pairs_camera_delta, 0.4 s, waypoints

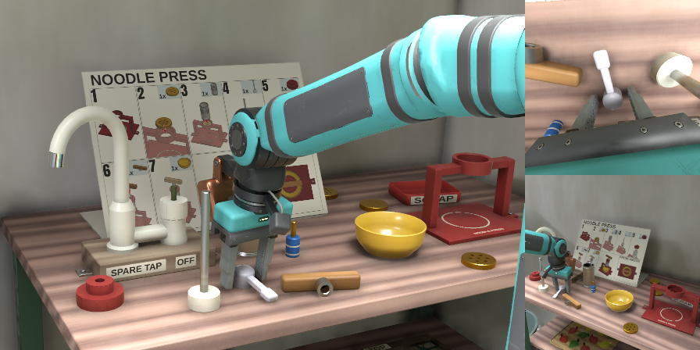R -28 149 1225, -14 90 41, -79 15 -59, 52. Camera 515, 4 -96 -29

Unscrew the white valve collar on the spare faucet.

position x=+4 y=-49 z=-13 rotation rx=-0.3 ry=+1.7 rz=+0.4
